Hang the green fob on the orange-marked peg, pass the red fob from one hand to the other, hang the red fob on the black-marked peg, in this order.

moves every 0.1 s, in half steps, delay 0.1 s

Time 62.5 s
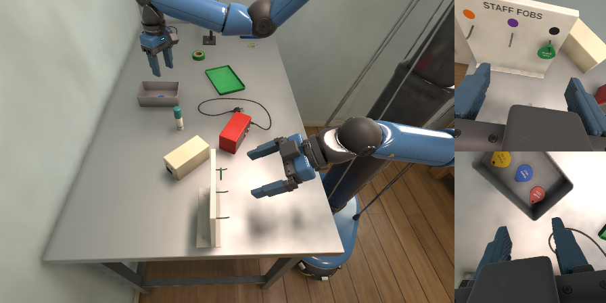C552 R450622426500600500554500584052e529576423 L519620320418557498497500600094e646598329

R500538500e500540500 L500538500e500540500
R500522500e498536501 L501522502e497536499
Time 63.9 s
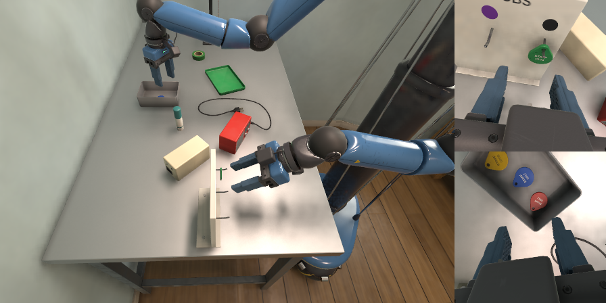C552 R450629426500600500554500584052e529583423 L507629325418557497496500600050e633604328

L479502504
L484500501
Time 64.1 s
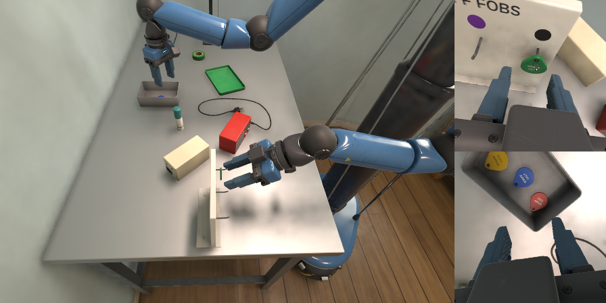C552 R450629426500600500554500584052e529583423 L504630326418557497496500600046e631604328

L486500500
L490498499
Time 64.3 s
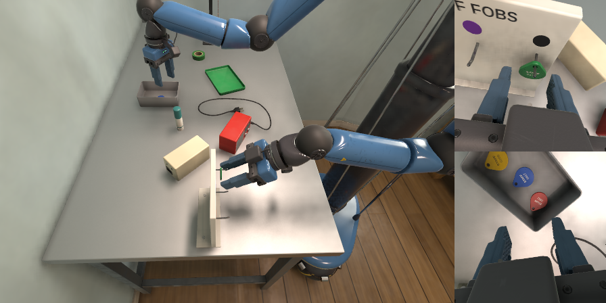C552 R450629426500600500554500584052e529583423 L502630326418557497496500600046e629603328

hold
hold
